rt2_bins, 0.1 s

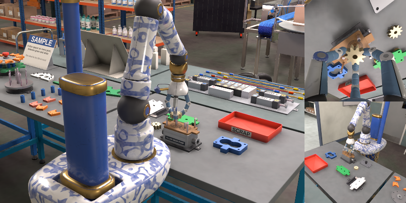R 402 55 134, 0 0 -100, 90 44 0, 39, tips 0 -31 147, 23 14 146, -20 12 145. Base. Camera -877 -813 784, 73 57 -36, 62 -79 1

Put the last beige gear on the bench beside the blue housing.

0 128 123 133 128 128 128 212 128 128 128 128 128 128 128 128 128 128 128 128
